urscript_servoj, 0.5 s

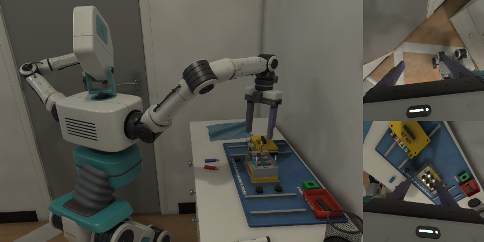R joints 11 134 -25 85 -47 93 -2, 274 -580 156, -11 3 -99, -31 -95 1, 81. L joints -12 117 39 114 -55 100 -141, 334 338 157, 0 0 -100, 0 -100 0, 128. Torso joints 202. Base. Camera -716 -867 610, 79 50 -37, 52 -85 -6
servoj([0.1986, 2.3415, -0.4276, 1.4877, -0.8216, 1.6300, -0.0362]) # right
rq_move(93) # right
servoj([-0.2075, 2.0456, 0.6801, 1.9910, -0.9601, 1.7425, -2.4528]) # left
rq_move(0) # left
set_torso([0.202])
set_base([0.000, 0.000, 0.0000])

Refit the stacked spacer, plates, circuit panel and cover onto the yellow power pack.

servoj([-0.1970, 2.3449, -0.0913, 1.2803, -0.7035, 1.5558, 1.0683]) # right
rq_move(13) # right
servoj([-0.2087, 2.0452, 0.6797, 1.9907, -0.9602, 1.7417, -2.4534]) # left
set_base([0.000, 0.000, -0.0001])
